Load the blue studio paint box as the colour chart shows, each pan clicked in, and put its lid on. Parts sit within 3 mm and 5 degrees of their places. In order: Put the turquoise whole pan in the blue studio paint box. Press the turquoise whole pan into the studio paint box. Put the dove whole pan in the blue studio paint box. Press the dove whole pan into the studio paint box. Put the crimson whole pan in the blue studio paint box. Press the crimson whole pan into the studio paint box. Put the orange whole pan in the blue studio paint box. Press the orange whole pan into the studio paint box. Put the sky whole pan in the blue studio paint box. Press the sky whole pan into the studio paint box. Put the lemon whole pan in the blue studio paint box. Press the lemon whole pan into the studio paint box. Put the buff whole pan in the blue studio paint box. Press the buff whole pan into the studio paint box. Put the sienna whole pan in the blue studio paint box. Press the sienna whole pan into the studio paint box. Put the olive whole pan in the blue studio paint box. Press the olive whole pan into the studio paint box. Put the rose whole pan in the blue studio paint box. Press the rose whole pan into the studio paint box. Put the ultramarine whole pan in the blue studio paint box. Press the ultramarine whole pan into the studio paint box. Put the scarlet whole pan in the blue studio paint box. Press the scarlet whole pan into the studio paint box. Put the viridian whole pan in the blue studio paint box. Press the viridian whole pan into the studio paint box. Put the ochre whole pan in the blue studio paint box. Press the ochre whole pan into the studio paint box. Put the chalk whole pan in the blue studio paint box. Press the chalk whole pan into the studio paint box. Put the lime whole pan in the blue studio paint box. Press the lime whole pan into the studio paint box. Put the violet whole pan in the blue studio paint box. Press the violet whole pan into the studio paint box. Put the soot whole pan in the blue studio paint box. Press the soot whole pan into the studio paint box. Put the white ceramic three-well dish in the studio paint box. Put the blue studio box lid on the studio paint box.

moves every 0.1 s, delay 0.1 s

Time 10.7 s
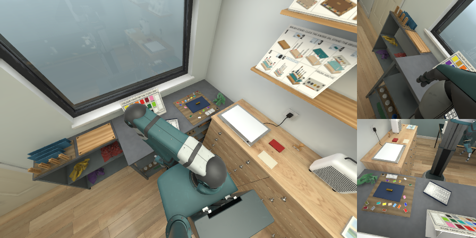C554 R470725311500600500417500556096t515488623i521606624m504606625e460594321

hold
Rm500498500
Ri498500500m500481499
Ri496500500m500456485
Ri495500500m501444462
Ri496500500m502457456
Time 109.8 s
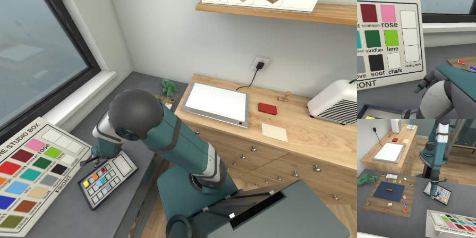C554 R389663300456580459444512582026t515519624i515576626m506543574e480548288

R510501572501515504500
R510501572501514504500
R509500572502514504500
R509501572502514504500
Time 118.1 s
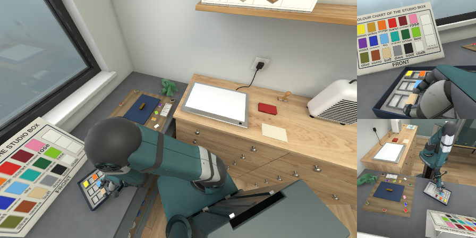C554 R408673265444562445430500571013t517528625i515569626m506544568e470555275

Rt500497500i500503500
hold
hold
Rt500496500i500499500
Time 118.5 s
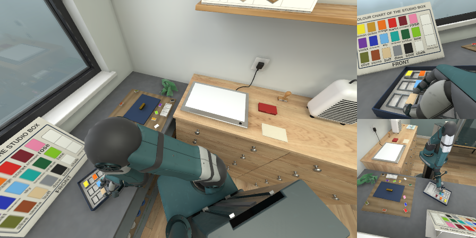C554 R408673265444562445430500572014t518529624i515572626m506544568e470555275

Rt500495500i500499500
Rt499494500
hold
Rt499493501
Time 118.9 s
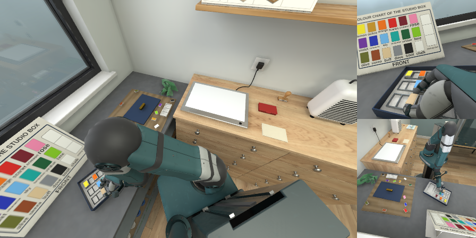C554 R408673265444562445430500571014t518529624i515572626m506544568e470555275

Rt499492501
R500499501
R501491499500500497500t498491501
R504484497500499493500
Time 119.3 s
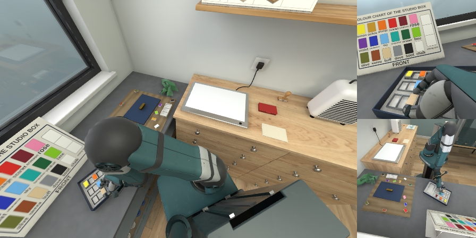C554 R408673265444562445430501571016t518527624i515571626m506544568e470555275

R508484492502497485500
R510490489503495480500
R506498491502497485500t499501500m500500502
R502504497501499493500t499503500
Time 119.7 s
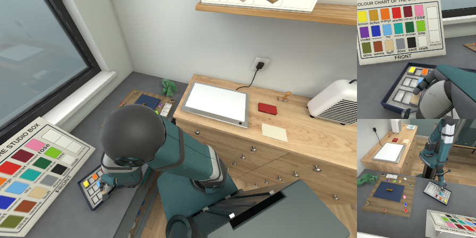C554 R412668262462574444429515569023t516520625i515571626m506544568e484545274

R500508500m500500502
R500508501m500500502
R500510500m500500502
R500512500m500500504
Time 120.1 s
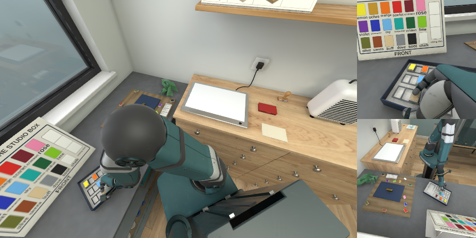C554 R411670262462574445429515569019t516522625i517568625m506544571e482546274

Ri498504501
R501510498i497506501
Ri497508501
Ri497509501
R502508498i496510502
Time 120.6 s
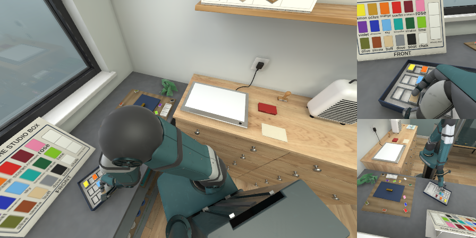C554 R411671263461574445429514569017t516522625i517566624m506544574e481546274

R502497500500500497500i496511502
R502484506502500495500t500498500i495514502
R499479524506499493500i495514501
R498482543511499490500i500502500
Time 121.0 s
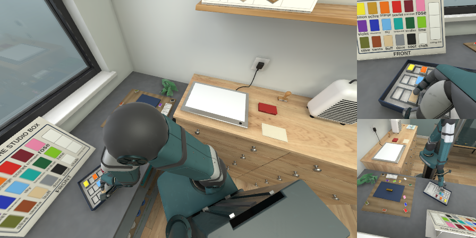C554 R412667265465577447429515569024t515522625i513577626m506544574e489542276

R497490558513499489500i502495500
R497495567513498489500i502493499
R498497572513498490500
R499498573512498491500
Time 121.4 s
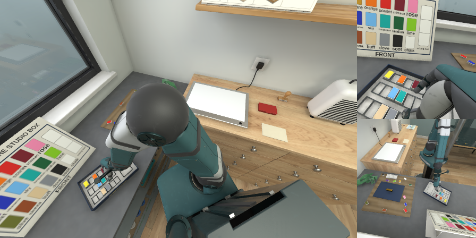C554 R411663288478589461430514570023t516521625i515574626m506544574e492540284

R499499574511498492500
R499499575511498492500
R499500575510497493500
R499500575510497494500
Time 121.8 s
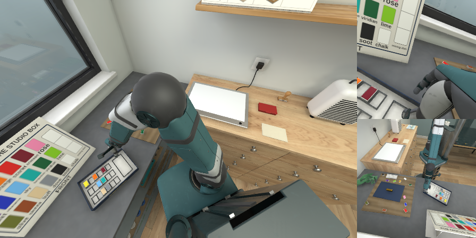C554 R411663313489595472429512570023t516521625i515573625m506544574e491542290

R500500575510496494500
R500500575510495494500
R500500574510495495500
R500500574510494495500
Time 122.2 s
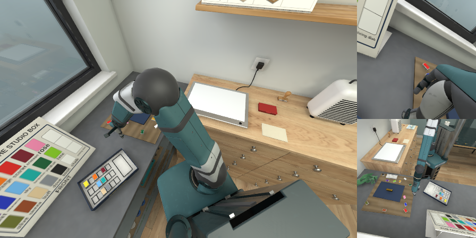C554 R410663343499599485426510567023t516520625i515573625m506544574e488547301

R500500574510493495500
R500501573510493495500
R500501573511493495500
R500501573511492496500
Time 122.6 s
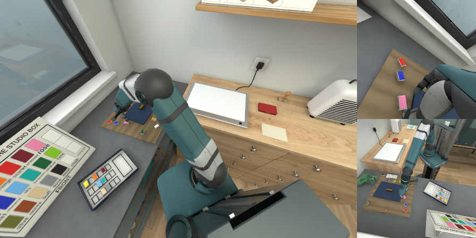C554 R410663372508600498421508561023t516520625i515573625m506544574e485554313

R500501572512491496500
R500501571512491495500
R500501571513490495500
R500501571514490496500
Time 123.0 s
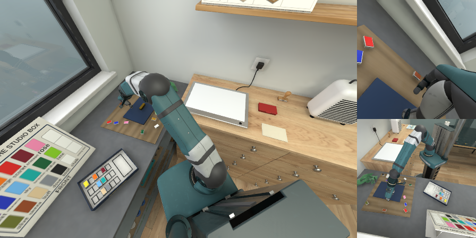C554 R410663401514598514415505552023t516520625i515573625m506544574e482566326

R500502570516490496500
R500502569517489496500
R499503563517490496500
R500504556516491496500
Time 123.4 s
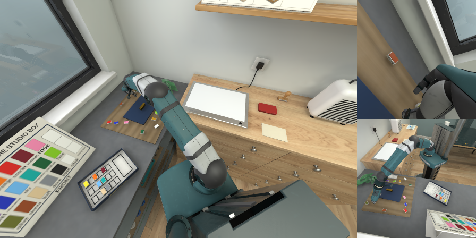C554 R410663433518591538408502539023t516520625i515573625m506544574e480589340

R500508542513493497500
R500512529510495498500
R499510515
R499504506503499501500
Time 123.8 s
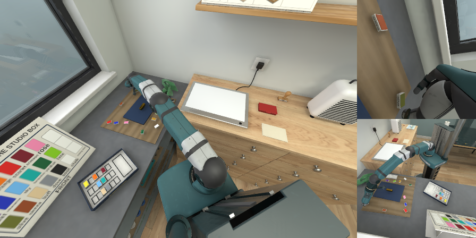C554 R410666448518584551405501531023t516520625i515573625m506544574e480603344

R500500502
hold
hold
hold
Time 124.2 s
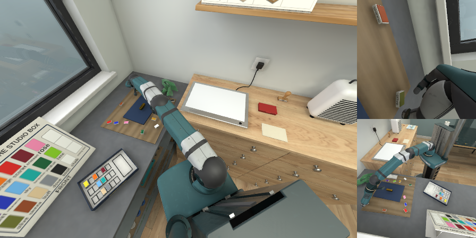C554 R410667450517582554405500531023t516520625i515573625m506544574e480606345

R500507499
R499514498
R499518499
R500515499
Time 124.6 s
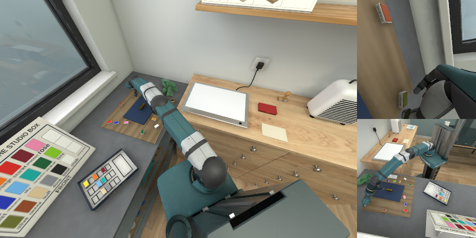C554 R410669450517583554405500531023t516520625i515573625m506544574e480607345

R501508500
R500503500
hold
Rt500506500i500495500
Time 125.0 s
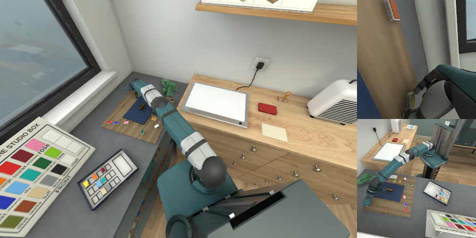C554 R410673450517582554405500531023t516520625i515573625m506544574e480609345

Rt499512500i500489500
Ri500489500
Rt500503499i500498499
Rt501504499i501496499m500500498
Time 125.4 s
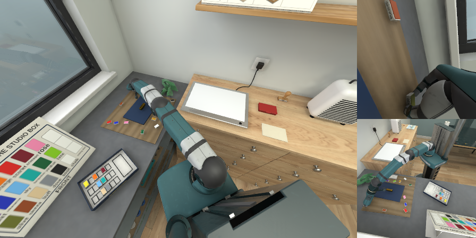C554 R410674450517583554405500530010t515529625i515565625m506544574e480609345

Rt501504499m500500497
Ri500496500
Rm500500497
Rm500500497
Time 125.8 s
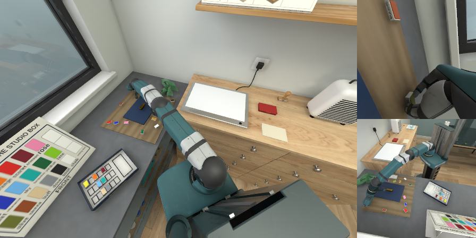C554 R410674450517582554405500530007t515531624i516563625m507544571e480609345

Ri500497499
Rt500504499
hold
hold
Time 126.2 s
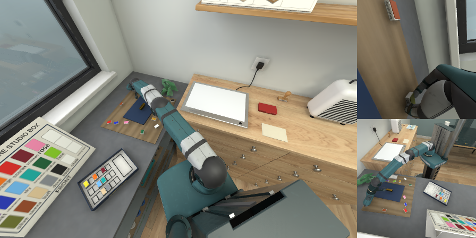C554 R410674450517582554405500530007t515531624i515563625m507544569e480609345

R498491493500499500500
R496483483500498500500
R492484466500496500500
R489493453500495500500
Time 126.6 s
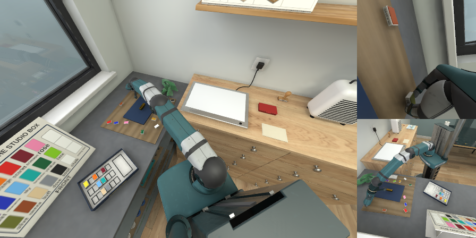C554 R409670447516582554404500529007t515531624i515563625m507544569e479602344

R489501455500495500500
R492504465499496500500
R495511480499498499500
R497515490
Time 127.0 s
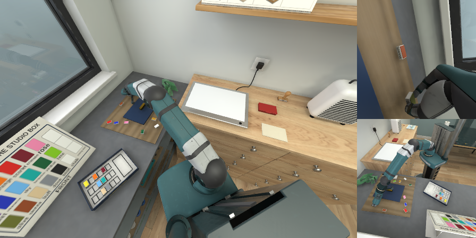C554 R405669430512582556403499523007t515532624i515563625m507544569e478585337

R499512496
R500505498500500500500
hold
hold
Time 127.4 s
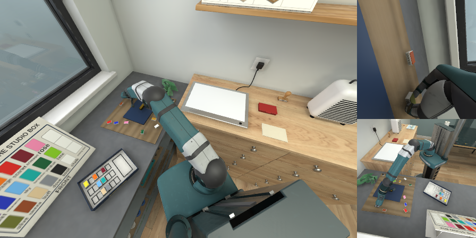C554 R404674427512582555402500522007t515532624i515563625m507544569e477586336

R499499502491508502500
R499498504482516505500t500502500
R500498505479521508500i500498500m500500501
R501499505480523509500t500501500
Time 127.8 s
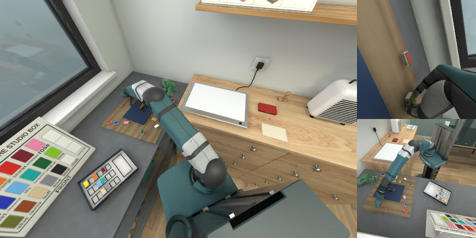C554 R404673428515591540406500535007t515531624i515563625m507544569e477590338

R501499504482524510500i500499500m500499502
R501499504483524511500
R501499503485524512500
R502500503487525513500m500500501
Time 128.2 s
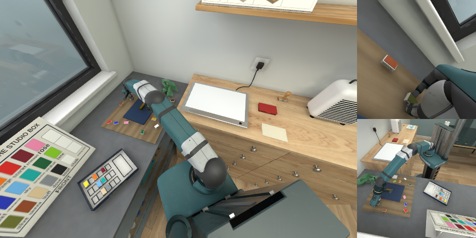C554 R404673428511598514421500561007t515531624i515563625m507543570e477595340

R503500503488525514500
R504500502489525514500t500501500
R504500501491525516500m500500501
R504501501492524517500
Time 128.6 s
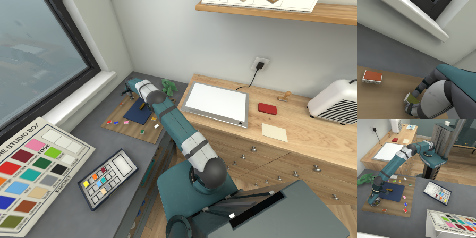C554 R405673428490599494451500587007t515531625i515563625m507543571e479594341

R504501501493524518500
R504502500494523520500i500499500
R504501499496522522500
R505502499497521523500
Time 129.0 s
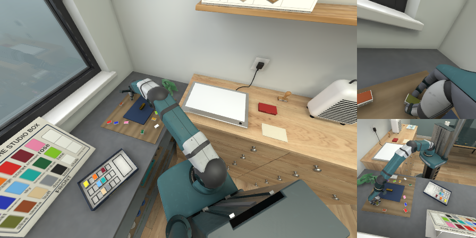C554 R405673428462592494483500599007t515531625i515563625m507543572e481587340

R505503499499519524500
R505504498500517524500
R503503498500510516500t500501500i500499500
Rt500499500i500501500
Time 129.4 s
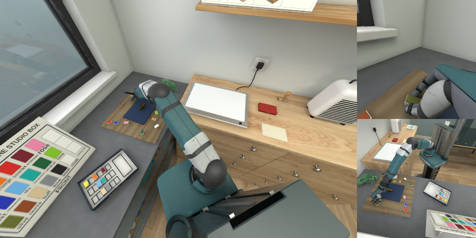C554 R406674428434575506509500600006t515532625i515563625m507543572e482584339

Rt500496500i500503500
R500500500500500500500t500494500i500505500
hold
Ri500502500
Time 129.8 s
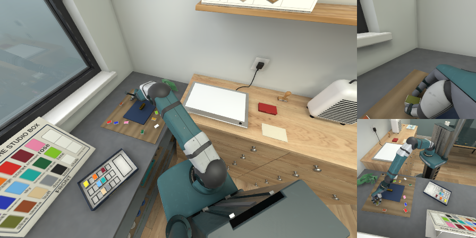C554 R406674428432573507510500599012t515528625i515567626m507543572e482584339

Rt499497500
R500498501t500493500i500504500
R500487501t500491500i500507500m500500501
R500476500i500506500m500500502
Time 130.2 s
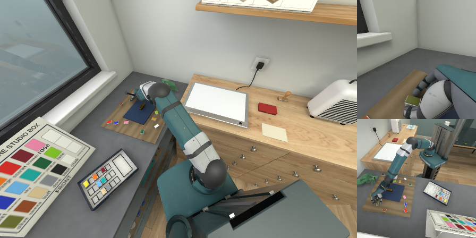C554 R406672428432573507510500599021t515521625i515571626m507543572e483583339

R500479500t500497500
R500491500
Rt500501500
hold
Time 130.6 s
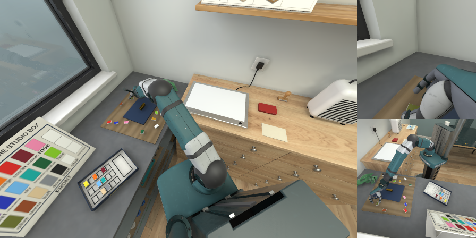C554 R406667428432573507510500599026t515518625i515575626m507543574e484580338

R499499499500499498500t500506500i500495500m499500501
R495498498499493490500t500505499i500495499m499500500
R491497497499487481500t500504500i500496500m500500501
R489497496500482477500t500503499i500496499m500501500
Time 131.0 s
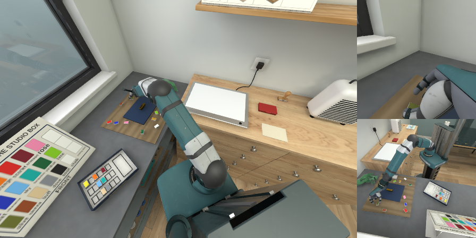C554 R405667428439579502504500600019t515523624i515571625m506543574e483580338

R488498495501480477500t500499500i500501500
R487498494502479479500t500503499i500496499m500500499
R486498492503478480500t500498500i500501500m500500501
R486498492504476482500t500503500i500497500m500500499
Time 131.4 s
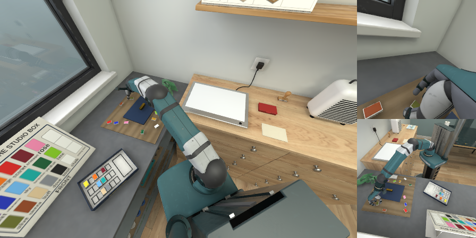C554 R400666425471595490472502596016t515525624i515568625m506543574e479587338

R486499491506475483500t500505500i500496500m500500497
R486500490507475484500
R486500489508475486500t500498500i500502500m500500502
R486500490508475487500t500496501m500500502
